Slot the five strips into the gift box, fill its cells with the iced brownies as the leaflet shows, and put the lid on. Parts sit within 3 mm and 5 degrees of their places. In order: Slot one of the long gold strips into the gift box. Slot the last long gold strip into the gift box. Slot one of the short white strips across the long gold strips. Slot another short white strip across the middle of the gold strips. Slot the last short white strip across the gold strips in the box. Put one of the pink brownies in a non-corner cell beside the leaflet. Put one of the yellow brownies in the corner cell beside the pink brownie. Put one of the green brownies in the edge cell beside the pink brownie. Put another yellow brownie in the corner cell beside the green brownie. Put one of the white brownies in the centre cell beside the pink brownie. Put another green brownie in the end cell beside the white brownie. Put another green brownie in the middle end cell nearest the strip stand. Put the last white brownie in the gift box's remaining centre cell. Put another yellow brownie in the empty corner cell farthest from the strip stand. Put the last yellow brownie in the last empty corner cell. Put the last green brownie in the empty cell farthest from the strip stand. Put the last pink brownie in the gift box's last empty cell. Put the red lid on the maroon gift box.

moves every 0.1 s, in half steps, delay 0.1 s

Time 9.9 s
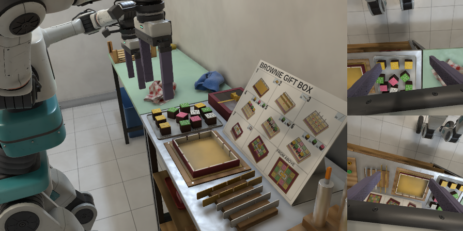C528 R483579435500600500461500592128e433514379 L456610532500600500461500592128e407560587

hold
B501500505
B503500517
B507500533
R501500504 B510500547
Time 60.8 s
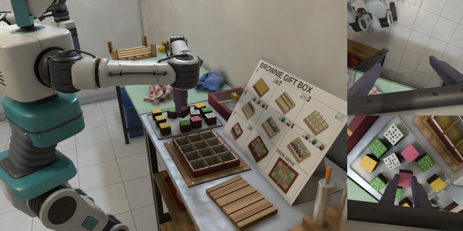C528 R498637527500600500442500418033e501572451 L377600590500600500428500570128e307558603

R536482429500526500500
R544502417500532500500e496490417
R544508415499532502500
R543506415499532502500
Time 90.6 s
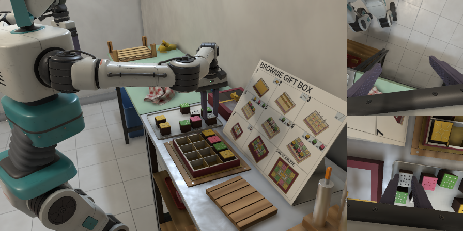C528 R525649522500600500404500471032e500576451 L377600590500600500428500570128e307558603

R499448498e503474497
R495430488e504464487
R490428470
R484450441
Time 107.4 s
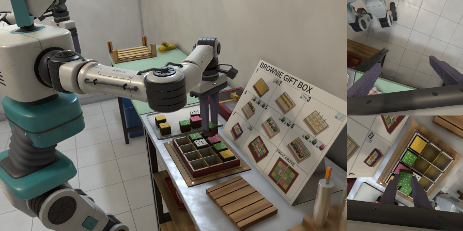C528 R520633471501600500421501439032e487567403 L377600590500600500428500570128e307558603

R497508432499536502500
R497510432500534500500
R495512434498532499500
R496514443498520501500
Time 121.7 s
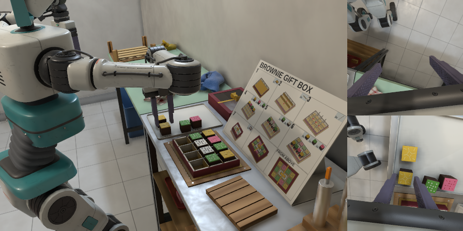C528 R480647509500600499596500528046e500573437 L377600590500600500428500570128e307558603

hold
R500502500501502498496
hold
R502500501500500500497
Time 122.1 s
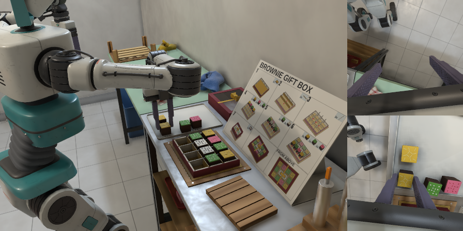C528 R480649509500600500596500528042e500573437 L377600590500600500428500570128e307558603

hold
R500500500500500500497
hold
R500500500500500500497
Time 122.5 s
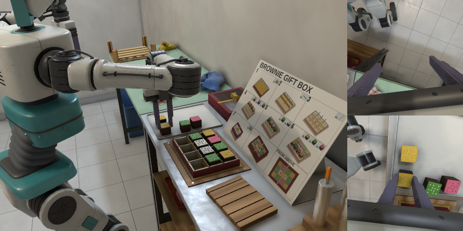C528 R480649509500600500596500528036e500573437 L377600590500600500428500570128e307558603

hold
hold
hold
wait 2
R500474500
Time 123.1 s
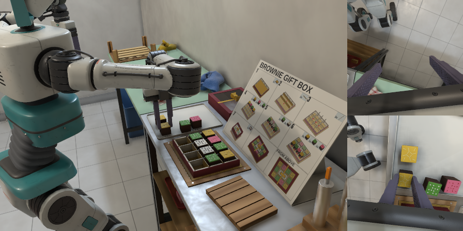C528 R480649509500600500596500528033e500573437 L377600590500600500428500570128e307558603

R501448496
R511438478e498468472
R525444458500498500500
R538464436
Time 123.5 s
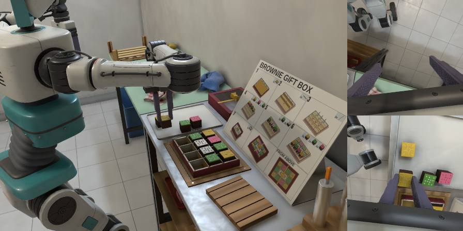C528 R483637504500600500596499528033e499568430 L377600590500600500428500570128e307558603

R545486420499498502500
R548500416
R544506423498498499500
R534510441
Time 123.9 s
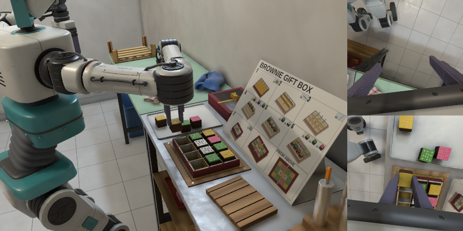C528 R492636488500600501596500529033e494568415 L377600590500600500428500570128e307558603

R522512461
R512510481
R504504493
hold
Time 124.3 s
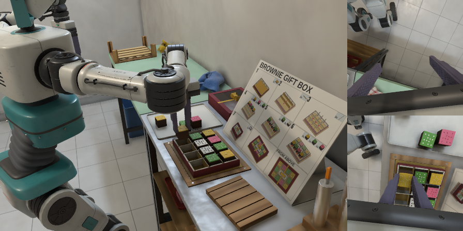C528 R496638481500600500595500530033e489568406 L377600590500600500428500570128e307558603

hold
R500520500500498500500
R500538500
R500540500
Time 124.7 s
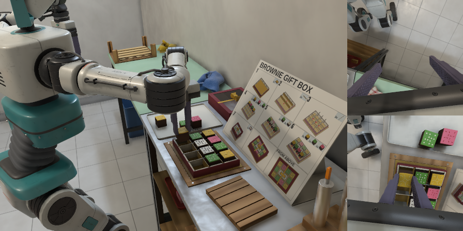C528 R496642481500600500595500531033e489569406 L377600590500600500428500570128e307558603

R500534500
R500528500
R500520500500500500505
R500510500
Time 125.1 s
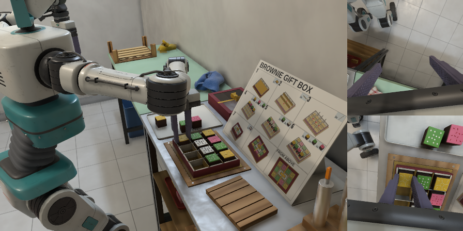C528 R496648481500600500595500531033e490570407 L377600590500600500428500570128e307558603

hold
R500500500
hold
hold
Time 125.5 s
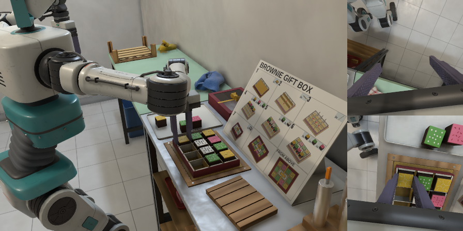C528 R496649481500600500595500531038e490570407 L377600590500600500428500570128e307558603

R499474502
R496452507500500500503
R483458537e520488531
R468478570500498500506
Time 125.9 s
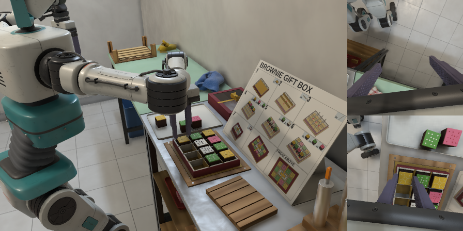C528 R495642482500600500595500530038e490569407 L377600590500600500428500570128e307558603

R459494586
R456504591500498500503
R456506591
R456506591
